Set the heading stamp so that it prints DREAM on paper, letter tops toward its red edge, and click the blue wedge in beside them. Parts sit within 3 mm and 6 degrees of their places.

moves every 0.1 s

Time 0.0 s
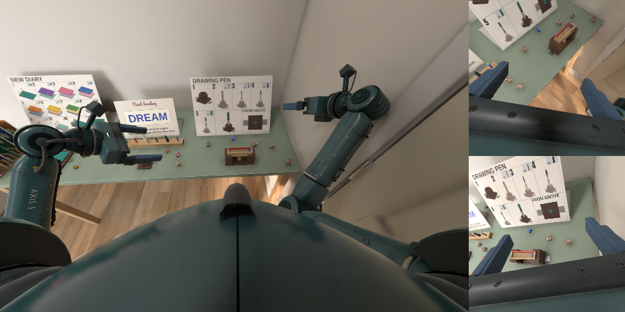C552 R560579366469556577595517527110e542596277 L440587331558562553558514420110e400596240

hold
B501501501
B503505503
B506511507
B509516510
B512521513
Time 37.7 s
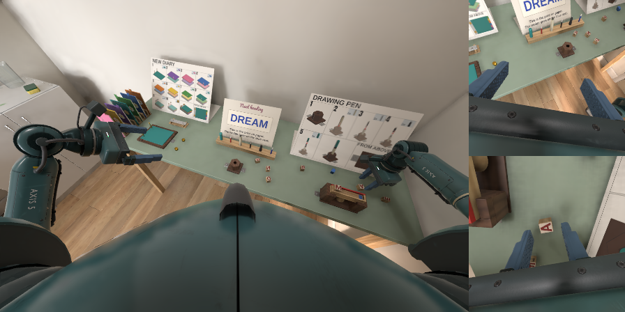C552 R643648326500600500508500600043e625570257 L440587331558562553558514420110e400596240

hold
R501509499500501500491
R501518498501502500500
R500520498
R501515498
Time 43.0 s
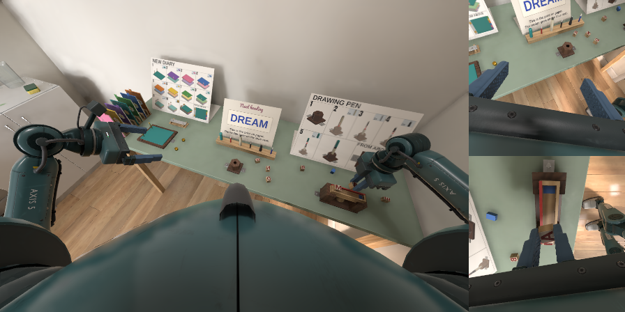C552 R613628313500600500481500402021e628571239 L440587331558562553558514420110e400596241

R497512499500520500500
R499514500500511500500
R499514500
R500509500
hold
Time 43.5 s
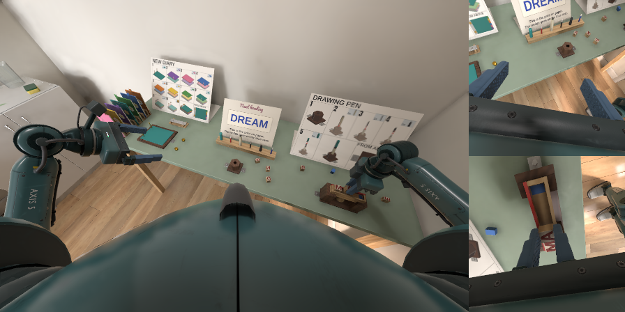C552 R612634313500600500463500407021e626575239 L440587331558562553558514420110e400596240

hold
hold
R499500500500501500500
R497501501
R496502502
R496503502
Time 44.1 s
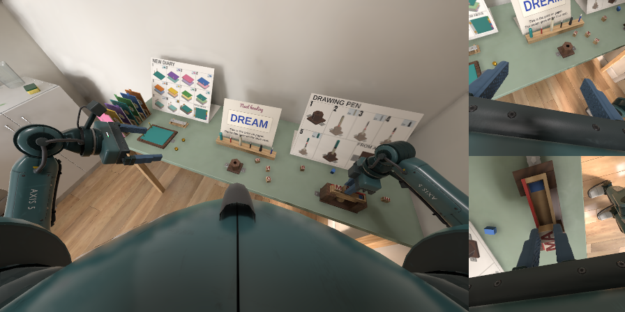C552 R611635313500600500463500407021e625576239 L440587331558562553558514420110e400596240

R497504501
R498504501
R499504500
R500504500
R500504500
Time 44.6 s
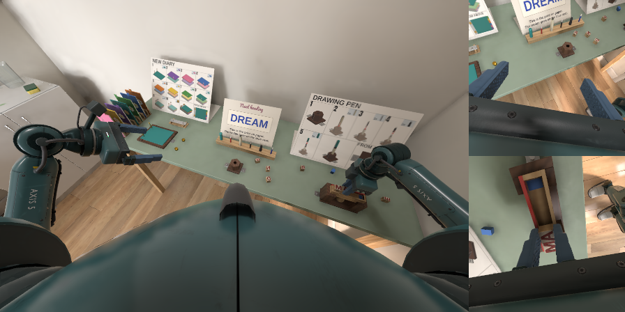C552 R610637313500600500463500407021e624577240 L440587331558562553558514420110e400596240

R499504501
R499503501
R499502500
R499502500
R500503500
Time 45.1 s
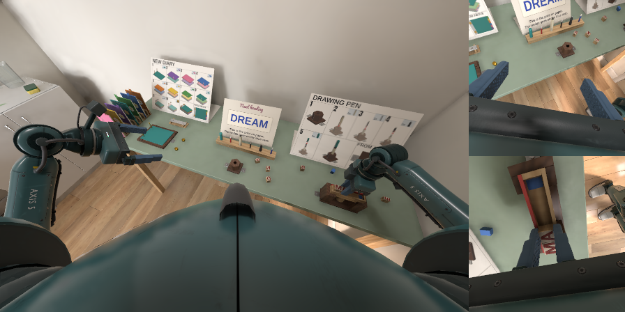C552 R610638314500600500463500407021e624578240 L440587331558562553558514420110e400596241

R500504500
R500500500
hold
hold
hold
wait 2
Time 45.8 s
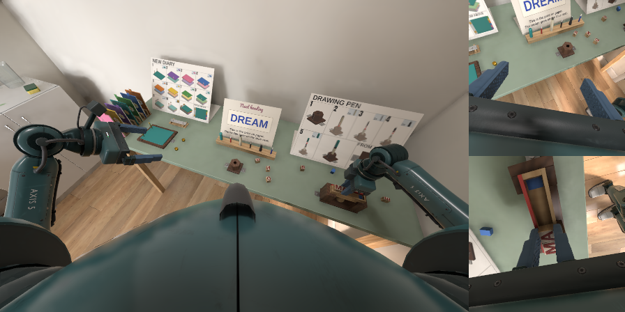C552 R610638314500600500463500407021e624578240 L440587331558562553558514420110e400596241

R500500500500500500514
R500500500500500500513
hold
hold
R500495500
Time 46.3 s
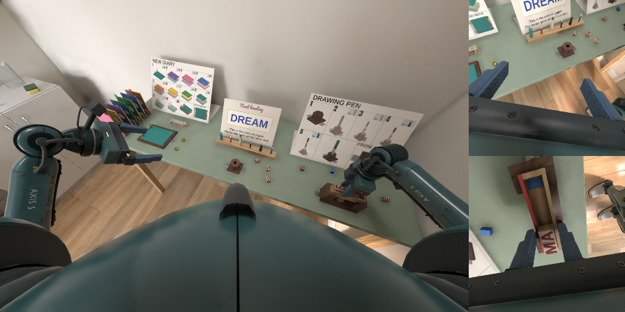C552 R609638314500600500463500407034e624578240 L440587331558562553558514420110e400596241

R500483500
R504473500500496498503
R513472500499486495500
R523478499498477492500
R532489499498474491500
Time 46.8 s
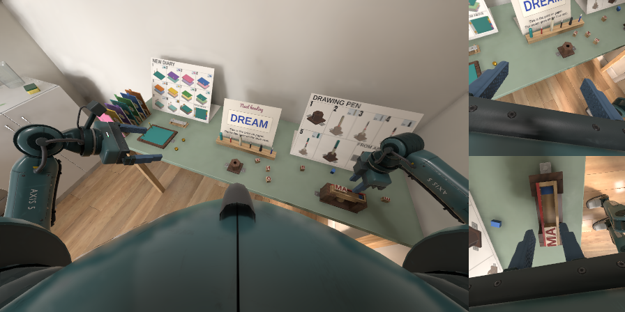C552 R615627313507600499480500402037e628571240 L440587331558562553558514420110e400596240

R538497499499474490504
R539502498499474490500
R539503499501473490500
R540503499502473490500
R540503498503473490503
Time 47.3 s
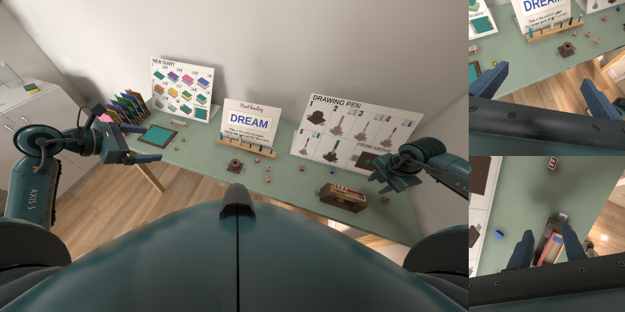C552 R635627312523597507528500404041e634558236 L440587331558562553558514420110e400596240

R540503498504474491500
R539505499505474492500
R538508500506473492500
R535512500507473492500
R530519500507473494500
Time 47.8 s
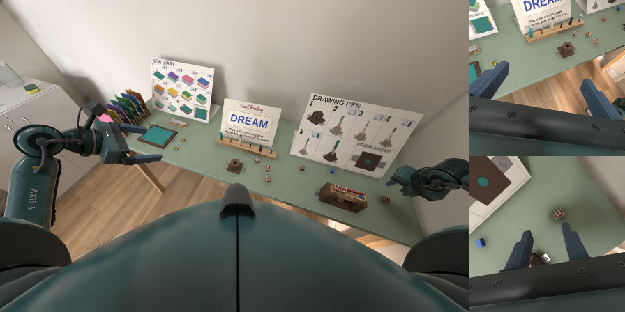C552 R655631312530591529570500429044e638533238 L440587331558562553558514420110e400596240

R524526500508474495500
R515531499508476496500
R507530499507480496500
R502524500505488497500
R500517501502494499500
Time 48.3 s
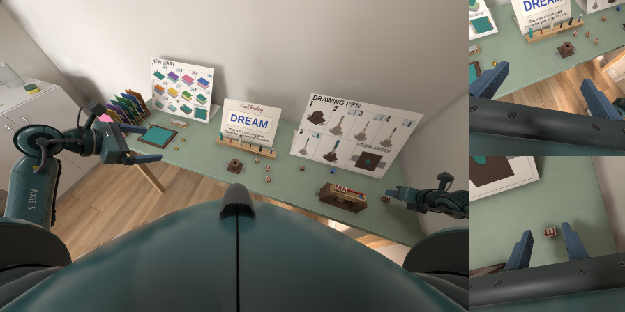C552 R663645311522584549592500460044e637547231 L440587331558562553558514420110e399596241

R500508501501497500500
R500502501
hold
hold
R500509499500502500490
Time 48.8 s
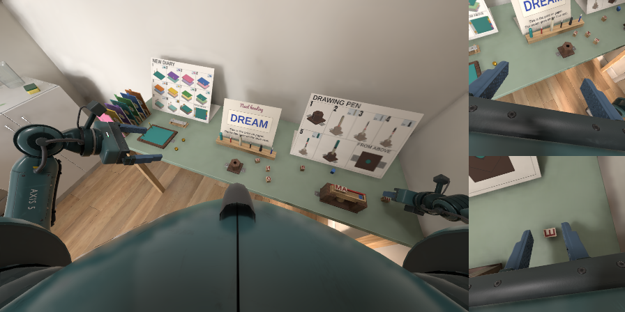C552 R663647311521584551593500462042e636550231 L440587331558562553558514420110e400596241

R500518497500503500500
R500519497
R501514499500501500500
R500509500
hold
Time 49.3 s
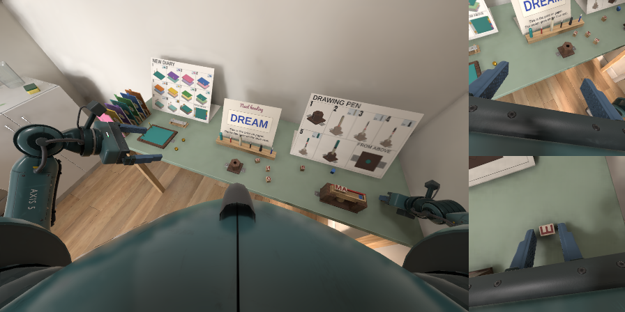C552 R662655311522584550591500460034e634559229 L440587331558562553558514420110e400596240

hold
R501499500500500500466
hold
R500500500
hold
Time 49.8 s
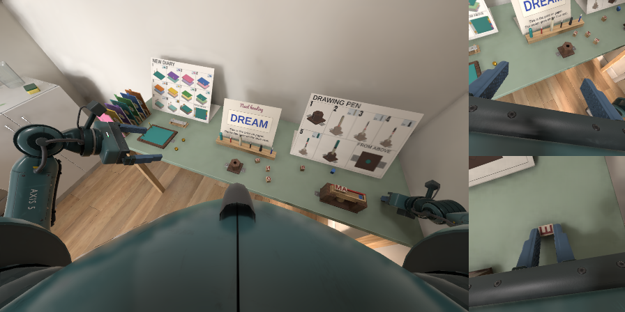C552 R663655311522584550591500460021e634559229 L440587331558562553558514420110e400596240

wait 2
R500499500
R500493500
R500486500
R501478500
R500474500
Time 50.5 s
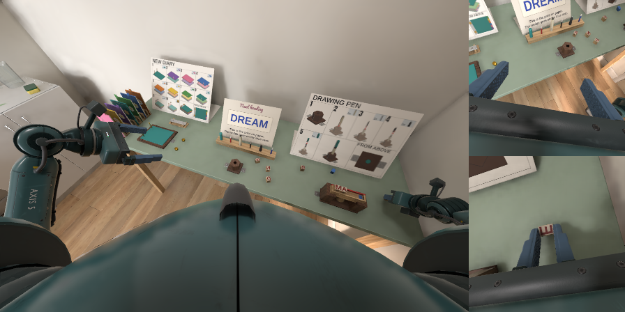C552 R663649311522584550591500459021e635553229 L440587331558562553558514420110e400596240

R499482501
R499493500
hold
hold
R499495501498495501500
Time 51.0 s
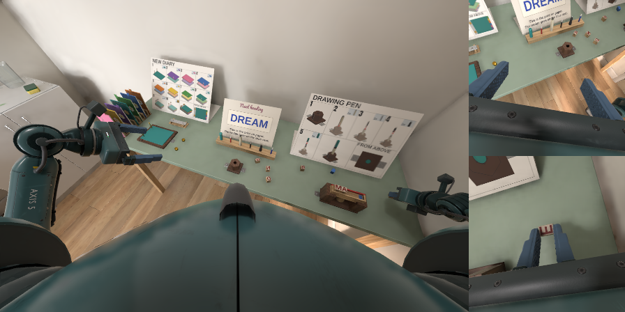C552 R663645311522584550591500460021e637546231 L440587331558562553558514420110e400596240

R498488500496490501500
R499483500496488501500
R497484499496487501500
R496484500496487501500
R494483501496487501500
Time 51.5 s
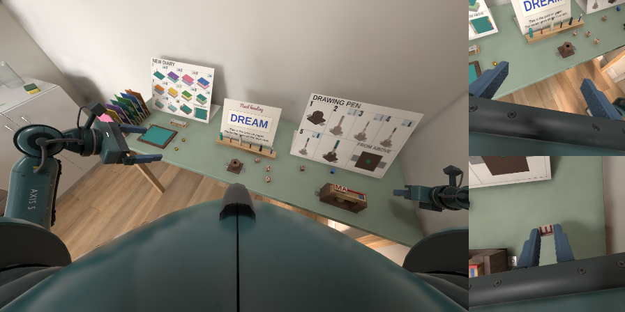C552 R662637310511587547598499479021e638533238 L440587331558562553558514420110e400596241

R491482501496485501500
R484479501495479501500
R475478500495474501500
R468483500495472500500
R465489500496472500500
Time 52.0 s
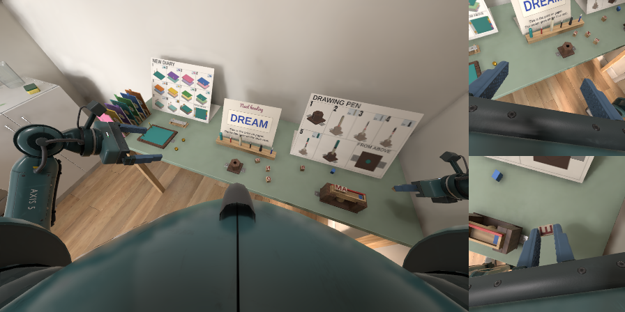C552 R652627311493591540598500518021e637524238 L440587331558562553558514420110e400596241

R464494501498472500500
R463496501501472500500
R462498500502472501500
R462498500503472503500
R463499500504472504500
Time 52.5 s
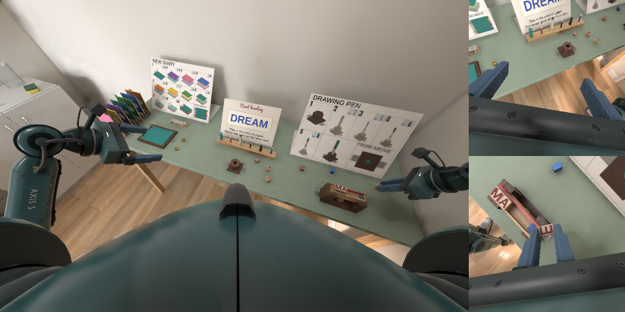C552 R632625311474591533577500564021e638526237 L440587331558562553558514420110e400596241

R464501500504473505500
R466503500504474506500
R470508500504476507500
R481514500503481506500
R491518500502488504500
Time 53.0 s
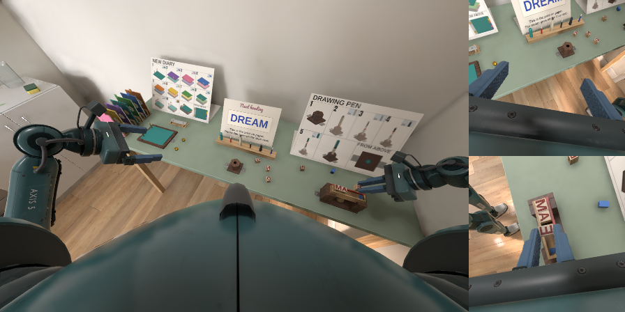C552 R616628311452585522542500591021e638540236 L440587331558562553558514420110e400596240

R497516500501494502500
R499512500
R500506500
hold
hold
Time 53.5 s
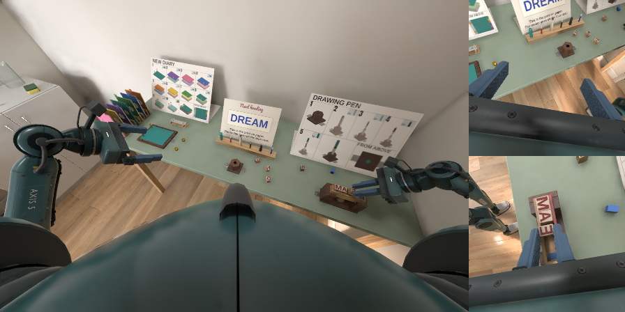C552 R615633311449584520537500593021e637547237 L440587331558562553558514420110e400596240

hold
R500501500
R499501501
R498502502500501500500
R497502502
R497503501
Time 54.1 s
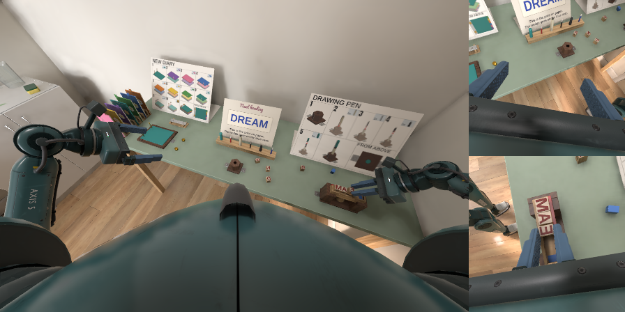C552 R615634312450584521538500593021e637548237 L440587331558562553558514420110e400596240

R498504501
R500505500
R500505500
R500504500
R499504500
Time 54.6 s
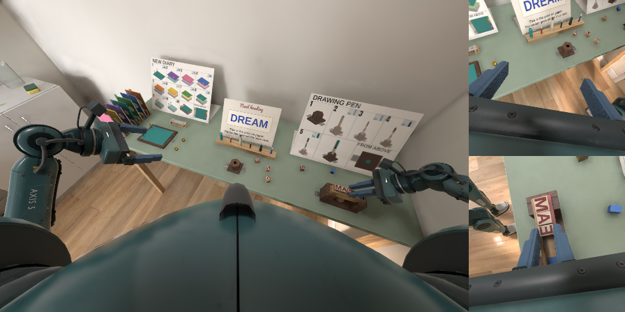C552 R614636312450584521538500593021e636550237 L440587331558562553558514420110e400596240

R499503500
R499503501
hold
R500500500
hold
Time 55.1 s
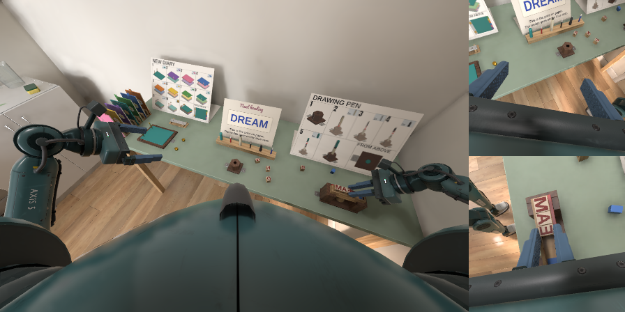C552 R614637312450584521538500593021e636551237 L440587331558562553558514420110e400596240

hold
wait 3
R500500500500500500514
R499500500500500500513
hold
R500500500
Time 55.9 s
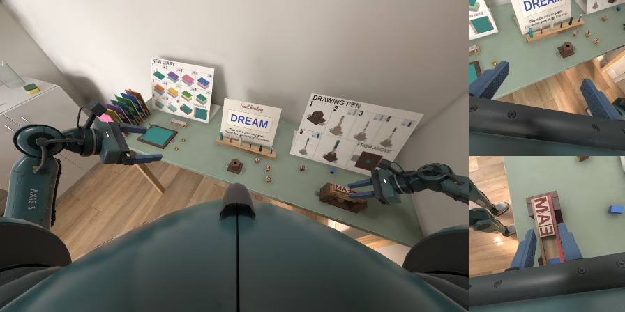C552 R614637312450584521538500593034e636551237 L440587331558562553558514420110e400596240

hold
R500490500
R499476501500500500504
R489470507500504500500
R474473516500510500503
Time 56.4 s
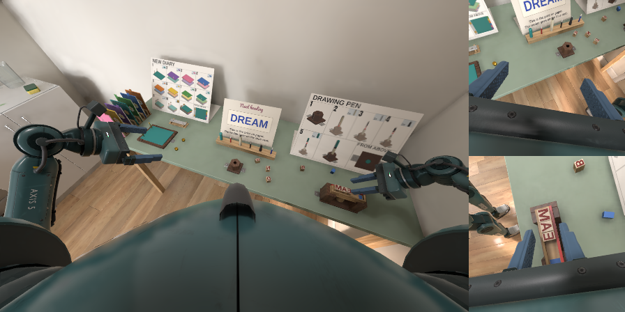C552 R611628314451584523541500591041e637544237 L440587331558562553558514420110e400596241

R461484524500513500500
R454495529500513500503
R451502531500514500500
R452503531500514500500
R452503530500514500500
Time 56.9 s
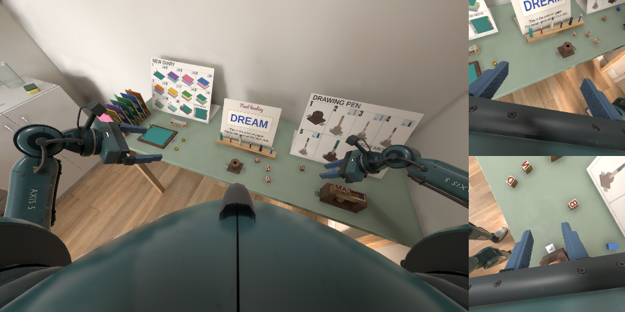C552 R586626329457584533562500578044e634556242 L440587331558562553558514420110e400596241

R452503530500514500500
R452503531501514500500
R452503531501514500500
R452503530500514500500
R452503530500515500500
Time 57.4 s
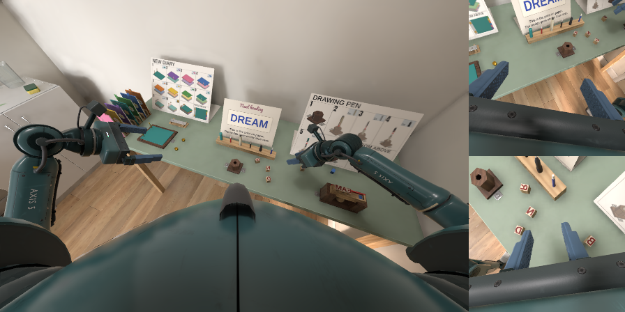C552 R561627345467584543579500561044e621576257 L440587331557563553558514420110e399596241

R452504530500514500500
R453504530500514500500
R454509529500514500500
R456516527501514500500
R465527521501513500500
